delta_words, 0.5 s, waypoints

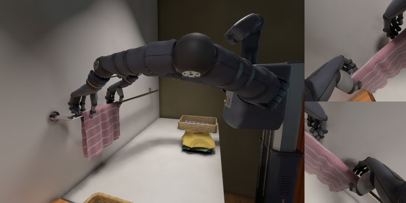R -202 152 789, -13 99 5, -96 -14 23, 34, tips 15 22 124, 21 71 125, 4 71 125, -13 71 121, -27 75 110. L -271 152 609, -13 99 5, 88 14 -46, 34, tips 15 -22 124, 21 -71 125, 4 -71 125, -13 -71 122, -28 -73 109. Base. Camera 492, 0 18 98, 100 3 0

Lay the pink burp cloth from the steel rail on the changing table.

R right 0 close 14t500506500i500490500m500490500r500490500l500493500 L right 0 close 16t500492500i500510500m500510500r500510500l500509500 B500500500
